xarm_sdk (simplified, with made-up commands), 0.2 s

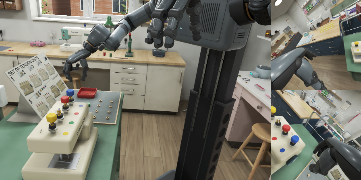R 510 -314 266, 1 0 -100, 93 -37 1, 37, tips 17 20 124, 26 73 125, 6 74 125, -13 40 66. L 548 257 542, 0 0 -100, -100 0 0, 96, tips 17 13 122, 29 -106 123, 6 -107 125, -18 -107 121. Camera 858 515 597, -59 -70 -40, -78 62 6
right.set_servo_cartesian([509.9, -314.1, 265.8, 179.5, -0.5, 68.3])
right.set_gripper_position(327)
right.move_thumb(16.9, 20.2, 123.8)
right.move_index(25.9, 73.5, 124.9)
right.move_middle(5.6, 73.9, 124.8)
right.move_ring(-13.1, 40.2, 66.4)
left.set_servo_cartesian([547.9, 257.5, 542.2, 180.0, 0.0, -90.0])
left.set_gripper_position(850)
left.move_thumb(16.9, 12.6, 122.0)
left.move_index(29.1, -106.0, 123.5)
left.move_middle(5.6, -106.9, 124.6)
left.move_ring(-18.0, -107.0, 121.0)

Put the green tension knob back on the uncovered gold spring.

right.set_servo_cartesian([482.5, -349.4, 237.6, 179.6, -0.3, 68.2])
right.set_gripper_position(326)
right.move_thumb(17.0, 20.0, 123.8)
right.move_index(26.2, 73.2, 124.9)
right.move_ring(-13.3, 40.2, 66.6)
left.set_servo_cartesian([548.4, 257.7, 541.6, 180.0, 0.0, -90.1])
